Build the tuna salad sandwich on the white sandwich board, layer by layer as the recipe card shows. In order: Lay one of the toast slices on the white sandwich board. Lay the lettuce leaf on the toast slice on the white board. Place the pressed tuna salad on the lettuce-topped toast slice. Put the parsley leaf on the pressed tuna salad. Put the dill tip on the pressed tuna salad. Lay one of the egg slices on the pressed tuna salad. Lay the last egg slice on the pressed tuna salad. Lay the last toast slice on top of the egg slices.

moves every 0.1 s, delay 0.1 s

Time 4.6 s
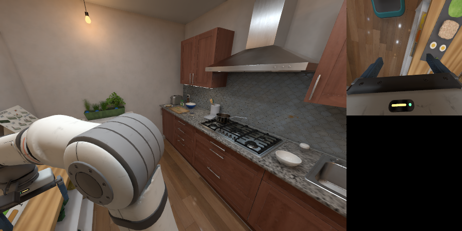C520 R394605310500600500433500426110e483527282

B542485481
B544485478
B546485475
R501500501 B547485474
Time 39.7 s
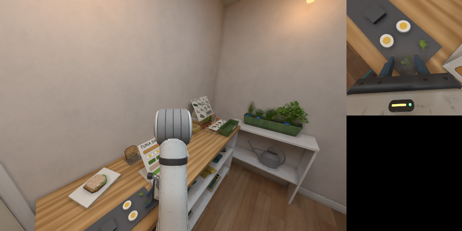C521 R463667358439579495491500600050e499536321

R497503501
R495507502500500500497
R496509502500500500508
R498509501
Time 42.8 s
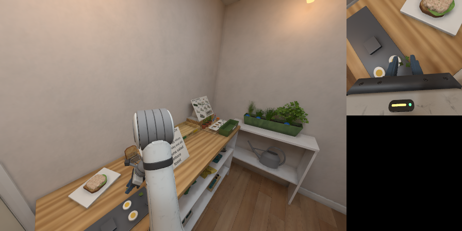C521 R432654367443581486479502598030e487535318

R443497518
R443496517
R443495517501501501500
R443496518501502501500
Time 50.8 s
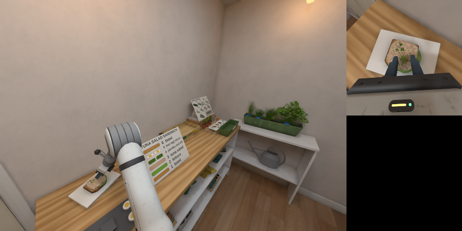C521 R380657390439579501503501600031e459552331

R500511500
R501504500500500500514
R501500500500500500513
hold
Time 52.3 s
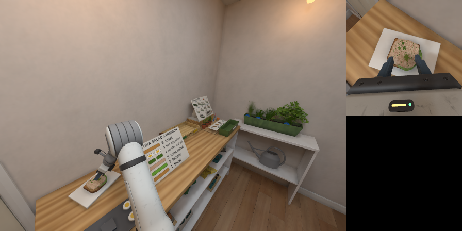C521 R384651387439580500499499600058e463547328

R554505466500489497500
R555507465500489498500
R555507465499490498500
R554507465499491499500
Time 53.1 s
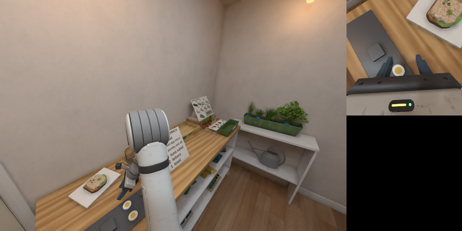C521 R427654360444582485474499596058e485534314

R541516469498498503500
R527524474498500502500
R511526484
R499522492
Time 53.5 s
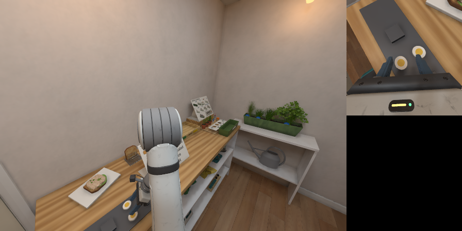C521 R447661345441579482470500595058e491533313

R497513497
hold
hold
hold
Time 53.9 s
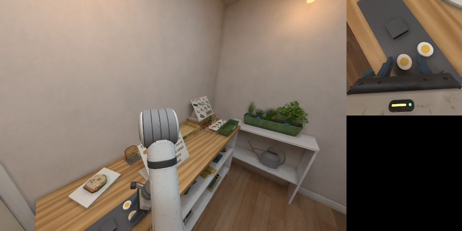C521 R447667343441579481470500595058e490535319

R499504500
R499508499500500500497
R499509498500500500508
R499508498
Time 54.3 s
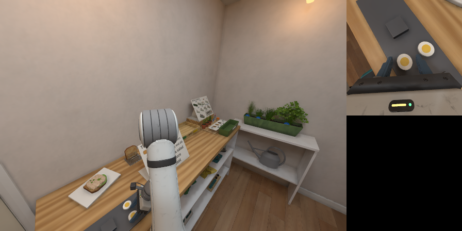C521 R447668343442579481470500595058e489536320

R499505499500500500497
hold
hold
R501499499500500500497
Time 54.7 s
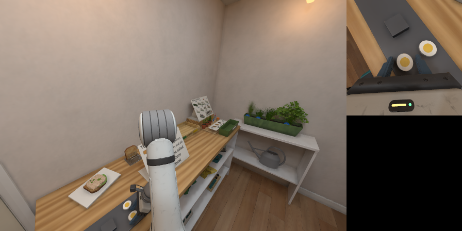C521 R447671343442579481470500595053e488537323

hold
R500500500500500500497
hold
R500500500500500500497
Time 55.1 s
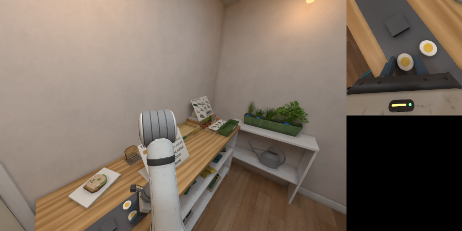C521 R447671343442579481470500595047e489537323

hold
R500500500500500500497
hold
R500500500500500500497
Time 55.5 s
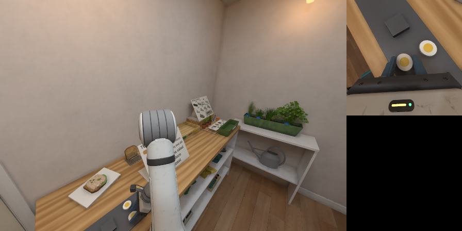C521 R447671343442579481470500595042e489537323

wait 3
R500491500
R498480501
R490470505500499500500
R480466511500498499500
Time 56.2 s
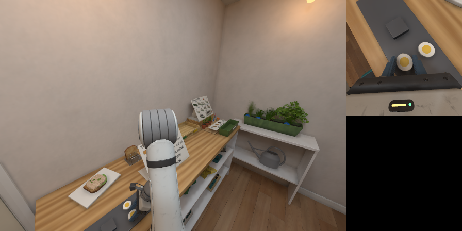C521 R446667343441579481470500595041e489535318

R465473519500497499500
R453484525500497499500
R447492529500499498500
R446494530
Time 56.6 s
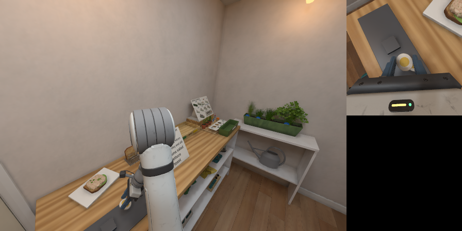C520 R435656349443580480467500594041e485533313

R447494529500502500500
R447495530500503500500
R446495531501504500500
R445494531501505501500
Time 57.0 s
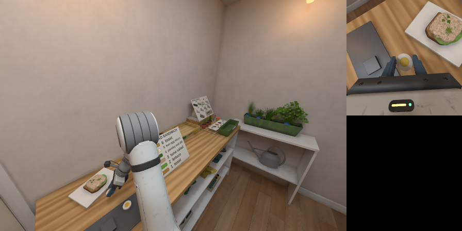C521 R409653363445581480468502595041e474538319

R446494530500506502500
R446495531500506502500
R446497531500507502500
R449501528500507503500
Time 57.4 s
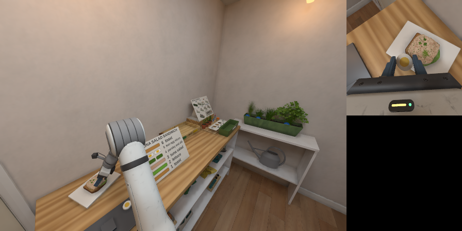C521 R385650376443581485475501597041e463546326

R462513521501506503500
R477524513501504502500
R489525506
R496520502
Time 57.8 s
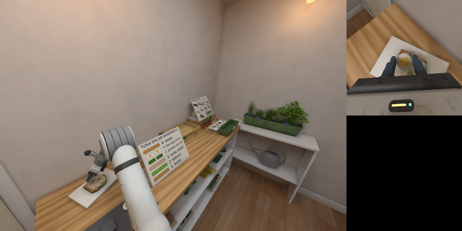C521 R369655385440579489483500599041e453556332

R500511501
R501504500500500500510
hold
R500500500
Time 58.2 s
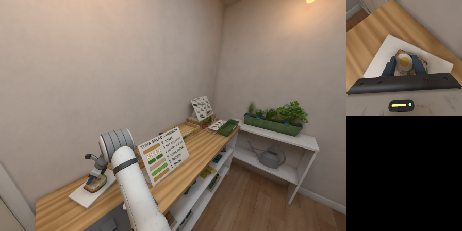C521 R368661386440579490483500599041e451559334

hold
hold
hold
R500491500
R502482499
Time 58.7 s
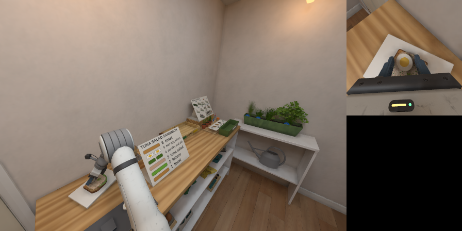C521 R368661386440579490483500599051e451559335

R511472495
R522469490499501500507
R537480484
R549496479499501499500
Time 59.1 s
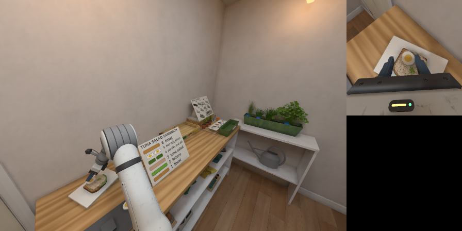C521 R374649383439579490484501599056e457552330

R554505477499502499500
R554507477499503499500
R554508476499503499500
R555508477500503498500
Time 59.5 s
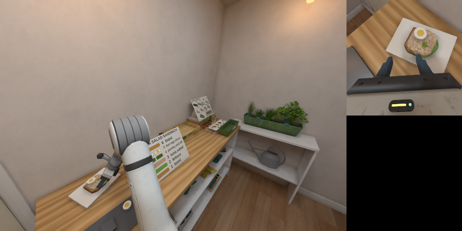C521 R397651373440579491488502599058e469542322

R555508477500504498500
R555508477500505498500
R555508478501506498500
R552510478501507498500
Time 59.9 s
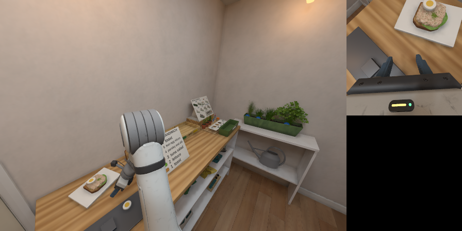C521 R418654364441580495494502600058e480535315

R541519481501507498500
R526527486500505498500
R509527493500503498500
R499521498
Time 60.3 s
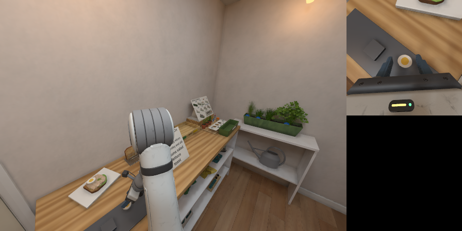C521 R436661356442581502503500600058e486533312

R497511499
hold
R500500500
hold
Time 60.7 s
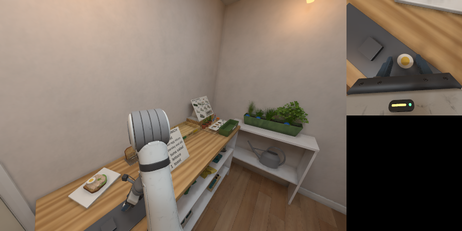C521 R435667356443582502505500600058e484535316

R500501500
R499504501
R498507501500500500497
R497509501500500500508
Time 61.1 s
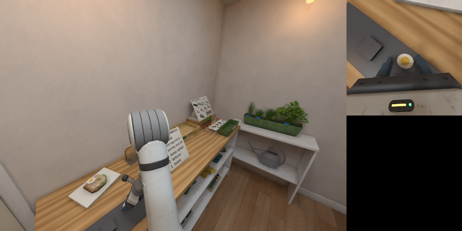C521 R435668356443582502504500600058e483535318

R498508500
R499505500500500500497
hold
hold
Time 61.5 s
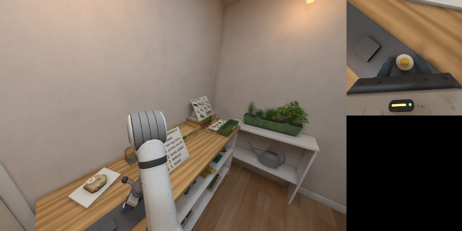C521 R434671356443582502504500600056e482537321

R500499500500500500497
hold
R500500500500500500497
hold
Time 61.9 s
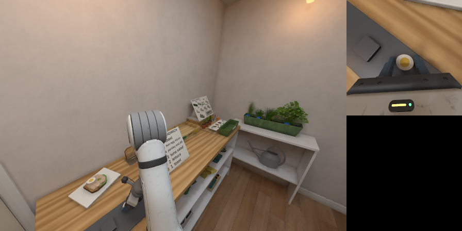C521 R434671356443582502504500600046e482537321

R501500500500500500497
hold
hold
hold
R499491500
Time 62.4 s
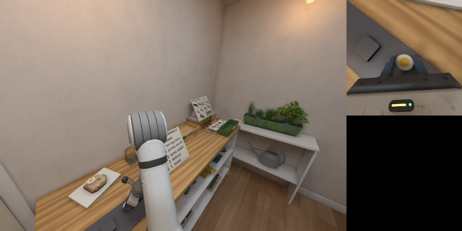C521 R434671356443582502504500600045e482537321

R498480501500500501500
R490469505500499501500
R480464512499497501500
R465471522499494501500
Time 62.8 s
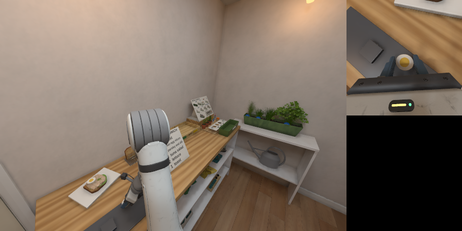C521 R433665356442582502504500600045e484534314

R454483529499493501500
R448490533499493501500
R447491533499493501500
R448491532500494501500
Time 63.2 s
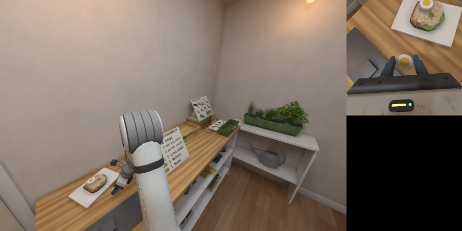C521 R417654367442581496495502600045e478536317

R448492533500495500500
R447493534501496500500
R450497532502497500500
R462510524502498500500
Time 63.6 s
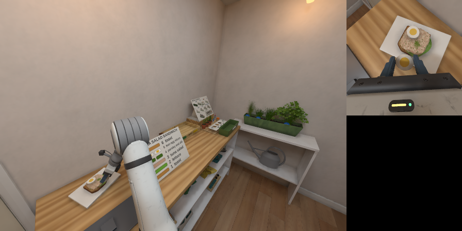C521 R394651381443581490487502599045e466546327

R475523515
R488525507501500500500
R496520502
R499511500
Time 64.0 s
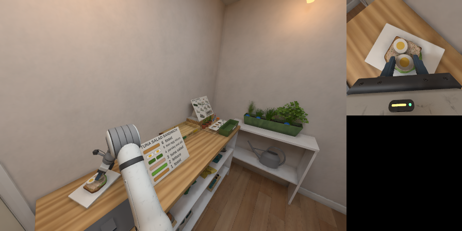C521 R379658390444582490484501599045e457555335

R500504500500500501510
hold
R501500499500500500500
hold
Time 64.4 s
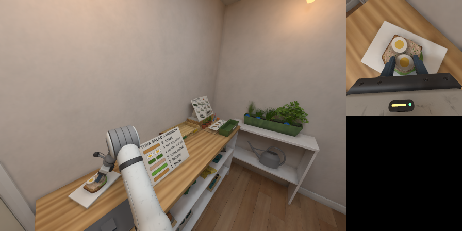C521 R379661390443582490484500599049e456557336

R500500500
hold
hold
R500491500
R501481501501499499500
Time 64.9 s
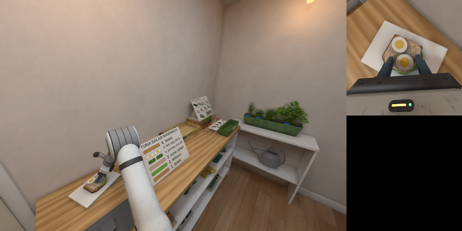C521 R379661390443582490484500599055e456557336

R505472507504496496500
R508469515507491492476
R512478523510487488500
R515491528513485484500
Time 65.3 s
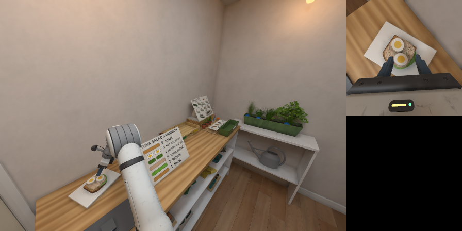C521 R381649395451587492474494596050e458553333

R517498531514486481500
R517500532514486480500
R517501532515487479500
R517501532515489478500
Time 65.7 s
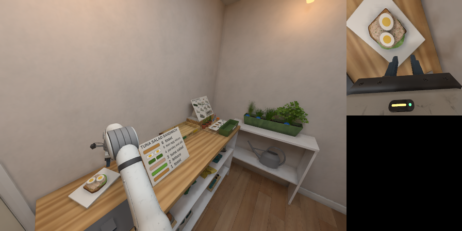C521 R389648408478597503451486586031e455558336

R517500531515490477500
R517499531515491477500
R517499531515492477500
R517498531515493477500
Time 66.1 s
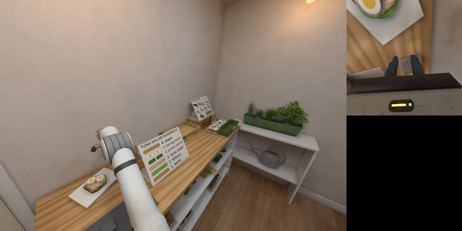C521 R396647422509597524435488575031e449564339

R516497531515494476500
R515497531515495476500
R510499533514496479500
R504501532512497483500
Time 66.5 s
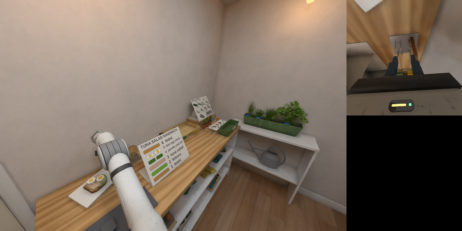C521 R403646436537581545426496567031e442574341

R499503525508498489500
R495504516
R496502508
hold
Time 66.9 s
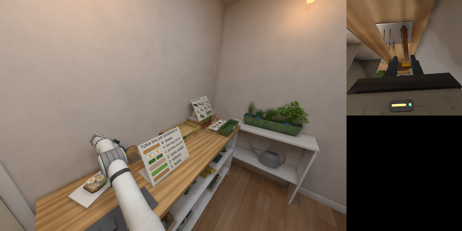C521 R403647445546571553424500565031e437587346

hold
hold
R504506504
R508513509500500500497
R510516511
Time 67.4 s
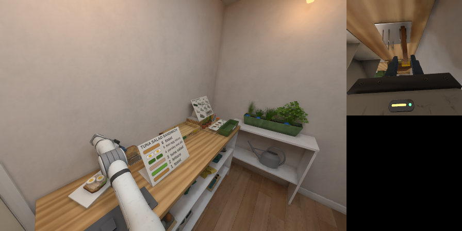C521 R402647446546571554424500565031e437589347

R508514510500499500497
R505508506500499500497
hold
hold
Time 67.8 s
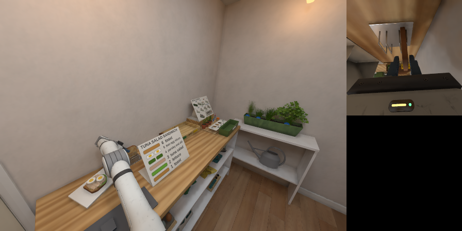C521 R406654450546571554424500565025e438592349

R500499499500500500497
R500500500
R500500500500500500497
hold
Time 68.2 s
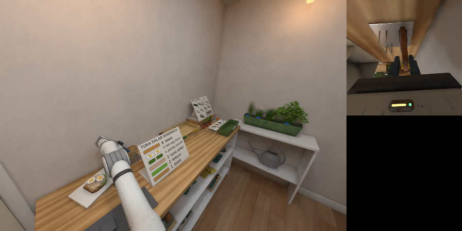C521 R406654450546571554424500565022e438592349

R500499500500500500497
hold
R500500500500500500497
hold
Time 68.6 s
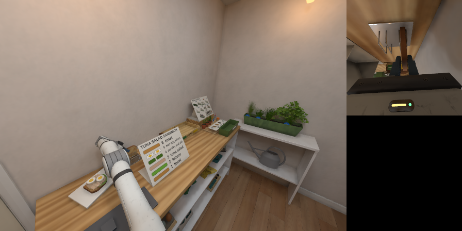C521 R406654450546571554424500565016e438592349

R500500500500500500497
hold
hold
hold
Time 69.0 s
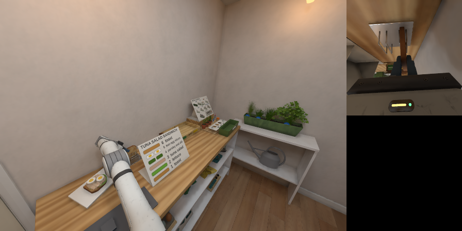C521 R406654450546571553424500565012e438593350

R501490499
R502479498
R503467496
R502462493499498502500
R496469483496493510500
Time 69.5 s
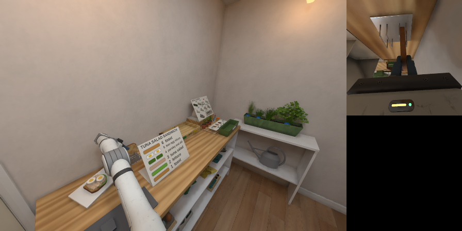C521 R407646450546571554424500565012e439588348

R491480472493489519500
R489491466493489524500
R486498465495490527500
R484501465497493529500
